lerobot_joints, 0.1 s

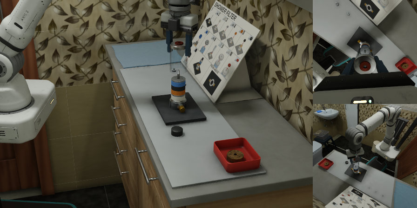R joints 0 29 74 0 77 -63, 658 1 1089, 0 0 -100, 89 -45 0, 56. Torso joints 459. Base. Camera 705 -1374 1604, -8 88 -46, 100 9 0
{"j1.pos": 0.0, "j2.pos": 29.1, "j3.pos": 74.1, "j4.pos": 0.2, "j5.pos": 76.5, "j6.pos": -63.4, "grip.pos": 51, "t1.pos": 459.1, "forward.pos": 0.0, "left.pos": 0.0, "turn_left.pos": 0.0}

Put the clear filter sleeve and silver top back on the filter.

{"j1.pos": 0.0, "j2.pos": 29.6, "j3.pos": 75.4, "j4.pos": 0.2, "j5.pos": 74.8, "j6.pos": -63.6, "grip.pos": 41, "t1.pos": 459.2, "forward.pos": 0.1, "left.pos": 0.0, "turn_left.pos": 0.0}
